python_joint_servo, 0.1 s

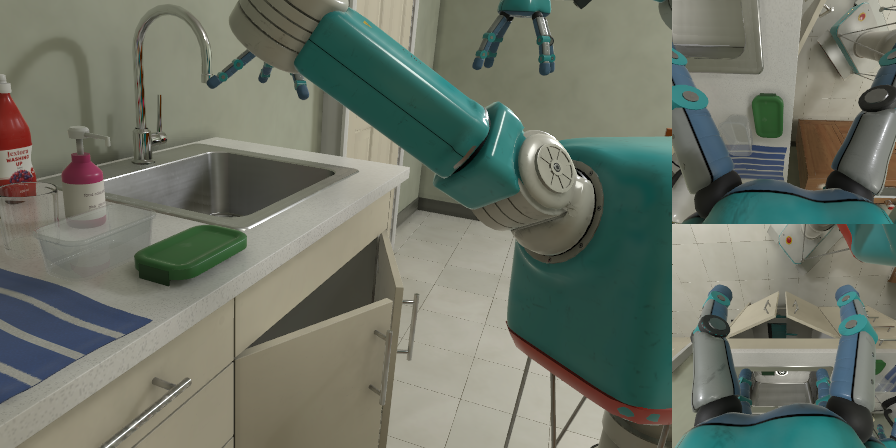R joints 148 20 -89 55 144 -104 -21, 347 69 1204, 0 0 -100, 0 100 0, 126, tips 0 -73 123, 72 0 123, 0 72 123, -72 0 123. L joints 151 91 -125 89 -59 106 -69, 393 457 1136, 0 1 -100, 3 -100 -1, 126, tips 0 104 100, 104 0 100, 0 -104 100, -104 0 100. Torso joints 338. Camera -448 692 1238, 88 -35 -33, -35 -93 6
right.servo_j([2.576, 0.352, -1.559, 0.960, 2.508, -1.817, -0.360])
right.gripper.move(0.126)
right.move_thumb(0.000, -0.073, 0.123)
right.move_index(0.072, 0.000, 0.123)
right.move_middle(0.000, 0.072, 0.123)
right.move_ring(-0.072, 0.000, 0.123)
left.servo_j([2.642, 1.592, -2.174, 1.556, -1.033, 1.852, -1.196])
left.gripper.move(0.126)
left.move_thumb(0.000, 0.104, 0.100)
left.move_index(0.104, 0.000, 0.100)
left.move_middle(0.000, -0.104, 0.100)
left.move_ring(-0.104, 0.000, 0.100)
torso.move(0.338)

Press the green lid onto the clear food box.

right.servo_j([2.577, 0.352, -1.559, 0.958, 2.508, -1.819, -0.359])
left.servo_j([2.621, 1.689, -2.132, 1.569, -1.126, 1.905, -1.199])
left.move_thumb(0.000, 0.105, 0.099)
left.move_index(0.106, 0.000, 0.099)
left.move_middle(0.000, -0.106, 0.099)
left.move_ring(-0.106, 0.000, 0.099)
